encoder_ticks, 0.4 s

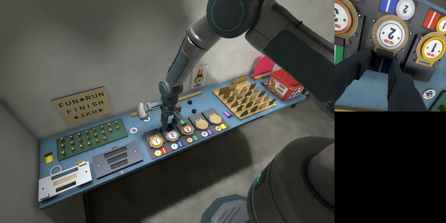R joints -6 63 93 15 22 8, 606 82 32, 3 10 -99, 27 96 10, 36. Torso joints 211. Base. Camera 195 440 733, 51 -46 -73, -67 -74 0
1983,2760,3109,2214,2304,2137,36,211,0,0,2048

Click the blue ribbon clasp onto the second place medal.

1983,2747,3118,2212,2307,2139,36,211,0,0,2048
